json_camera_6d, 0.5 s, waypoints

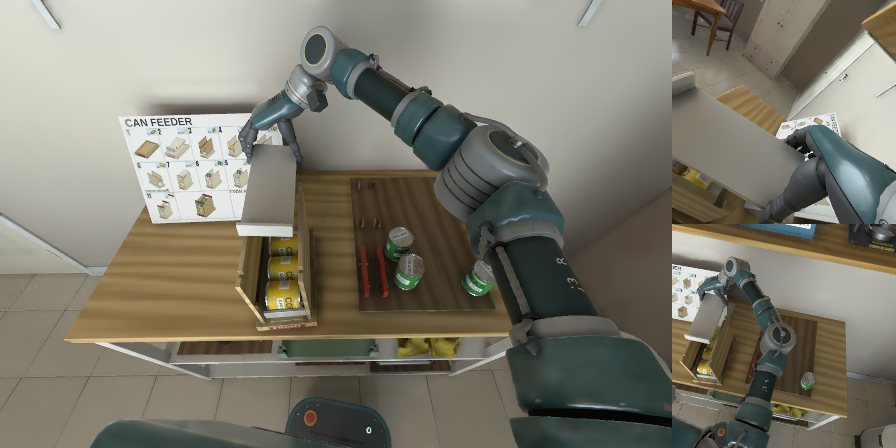R -138 -150 558, -11 62 77, -99 -1 -13, 91, tips 15 -10 124, 21 96 126, 4 97 125, -13 97 121, -28 93 108. Base. Head 9 52. Camera 1449, 0 -62 -79
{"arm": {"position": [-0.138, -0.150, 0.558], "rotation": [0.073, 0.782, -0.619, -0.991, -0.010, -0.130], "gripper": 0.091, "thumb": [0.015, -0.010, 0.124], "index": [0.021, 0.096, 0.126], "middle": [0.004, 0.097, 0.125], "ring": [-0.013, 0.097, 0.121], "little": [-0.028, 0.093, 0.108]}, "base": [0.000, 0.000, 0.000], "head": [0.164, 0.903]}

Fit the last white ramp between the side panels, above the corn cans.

{"arm": {"position": [-0.142, -0.106, 0.610], "rotation": [0.098, 0.783, -0.615, -0.995, 0.093, -0.040], "gripper": 0.076, "thumb": [0.015, 0.016, 0.128], "index": [0.021, 0.085, 0.127], "middle": [0.004, 0.088, 0.125], "ring": [-0.012, 0.091, 0.122], "little": [-0.028, 0.093, 0.108]}, "base": [0.000, 0.000, 0.000], "head": [0.164, 0.903]}
